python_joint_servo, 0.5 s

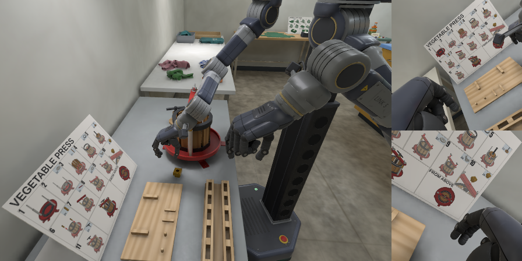R joints -18 46 -62 51 3 -78 90, 529 80 134, 0 -1 -100, 93 -36 1, 46, tips 15 16 124, 24 77 125, 7 77 125, -10 40 66, -22 39 60. L joints 105 55 -71 117 73 -84 -14, 364 383 362, 0 -1 -100, -97 26 0, 30, tips 15 -16 124, 15 -78 125, 6 -44 74, -10 -40 66, -21 -39 59. Torso joints 711. Base. Camera 548 718 666, -17 -82 -55, -98 19 1
right.servo_j([-0.306, 0.810, -1.091, 0.894, 0.047, -1.366, 1.579])
right.gripper.move(0.046)
right.move_thumb(0.015, 0.016, 0.124)
right.move_index(0.024, 0.077, 0.125)
right.move_middle(0.007, 0.077, 0.125)
right.move_ring(-0.010, 0.040, 0.066)
right.move_little(-0.022, 0.039, 0.060)
left.servo_j([1.834, 0.958, -1.246, 2.045, 1.275, -1.459, -0.240])
left.gripper.move(0.030)
left.move_thumb(0.015, -0.016, 0.124)
left.move_index(0.015, -0.078, 0.125)
left.move_middle(0.006, -0.044, 0.074)
left.move_ring(-0.010, -0.040, 0.066)
left.move_little(-0.021, -0.039, 0.059)
torso.move(0.711)
base.move(0.000, 0.000, 0.000)

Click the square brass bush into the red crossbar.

right.servo_j([-0.333, 0.700, -1.116, 0.834, -0.024, -1.278, 1.700])
right.move_little(-0.021, 0.039, 0.060)
left.servo_j([1.832, 0.960, -1.246, 2.044, 1.274, -1.460, -0.240])
left.move_index(0.014, -0.078, 0.125)
left.move_middle(0.006, -0.043, 0.074)
left.move_little(-0.021, -0.039, 0.060)
